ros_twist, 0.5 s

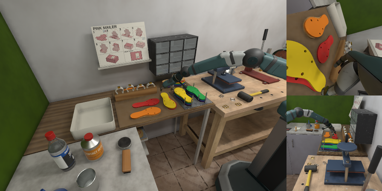R 556 -623 1009, -15 -47 -87, 95 -30 0, 46, tips 15 5 125, 15 89 125, 6 44 74. Base. Camera 1015 233 1581, -24 -81 -54, -94 33 -6

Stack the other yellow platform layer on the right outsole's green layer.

twist: {linear: {x: 0.004, y: -0.005, z: -0.128}, angular: {x: -0.03, y: 0.01, z: 0.02}}
gripper: {position: 0.047}
thumb: {thumb_x: 0.000, thumb_y: 0.000, thumb_z: 0.000}
index: {index_x: 0.000, index_y: 0.000, index_z: 0.000}
middle: {middle_x: 0.000, middle_y: 0.000, middle_z: 0.000}
cmd_vel: {linear: {x: 0.001, y: 0.000}, angular: {z: 0.000}}
